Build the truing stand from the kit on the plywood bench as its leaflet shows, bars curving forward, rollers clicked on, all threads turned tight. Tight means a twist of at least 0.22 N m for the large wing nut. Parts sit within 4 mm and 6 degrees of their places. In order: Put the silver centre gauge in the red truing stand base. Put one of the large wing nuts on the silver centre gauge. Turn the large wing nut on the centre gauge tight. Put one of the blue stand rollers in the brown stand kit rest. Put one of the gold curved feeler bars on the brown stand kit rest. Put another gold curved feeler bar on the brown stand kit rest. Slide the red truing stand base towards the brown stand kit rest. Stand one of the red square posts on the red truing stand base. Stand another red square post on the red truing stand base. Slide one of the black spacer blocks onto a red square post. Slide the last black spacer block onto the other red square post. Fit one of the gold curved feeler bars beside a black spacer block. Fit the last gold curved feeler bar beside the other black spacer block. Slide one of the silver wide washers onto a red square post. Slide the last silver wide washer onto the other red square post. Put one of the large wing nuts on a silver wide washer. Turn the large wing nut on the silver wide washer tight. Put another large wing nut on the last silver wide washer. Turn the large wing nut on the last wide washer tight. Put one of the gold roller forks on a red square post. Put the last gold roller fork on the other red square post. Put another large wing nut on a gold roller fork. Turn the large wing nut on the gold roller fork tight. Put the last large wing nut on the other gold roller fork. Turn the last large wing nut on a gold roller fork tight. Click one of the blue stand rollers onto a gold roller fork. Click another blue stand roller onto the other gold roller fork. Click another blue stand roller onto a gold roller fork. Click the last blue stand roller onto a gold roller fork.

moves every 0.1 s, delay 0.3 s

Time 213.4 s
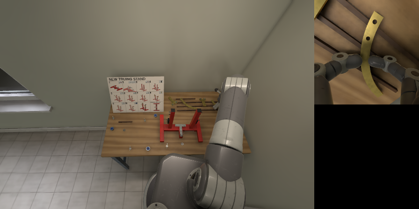C557 R632744403495600506581501558009t500480658i530619662m500513661r470621661e586614341

R499494500i500492505r500492506
R498488500500501502500i500493504r500492505
R493478498500508506500i500493504r500493504
R485469495500517512500
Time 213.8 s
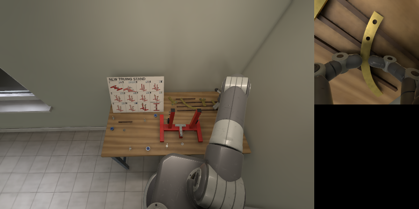C557 R632744403495600506582501558009t500480658i530610669m500513661r470613666e585613341

R473462488498526518500i500495502r500494503
R462459481495531523500
R458459474492532526500i500497501r500494503
R459461468489531529500i500496501r500495502
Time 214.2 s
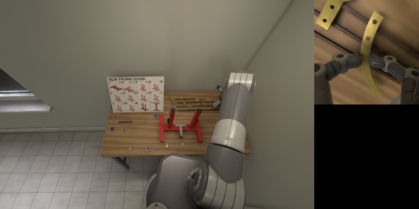C557 R628735402487599508588508547009t500480659i530601674m500513661r470604672e586605339

R462463463485528531500
R464465460483526532500i500498501r500496501
R467465458480523532500
R469464456478520533500
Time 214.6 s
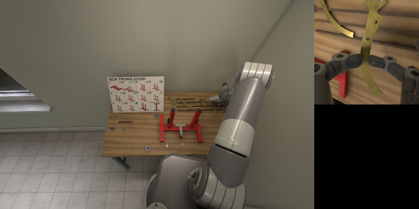C557 R610718392456589512590544500009t500480659i530596675m500513661r470598675e589588334

R472464455476517532500
R474463454474514531500
R476462454472511530500
R477462456470508529500
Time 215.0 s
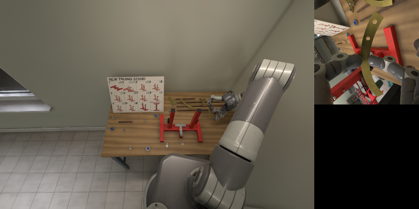C557 R595701374424564512554572455009t500480659i530595676m500513661r470594676e596582327

R480465463471505526500
R482471471475502522500
R485482482480500517500
R489491491486499511500
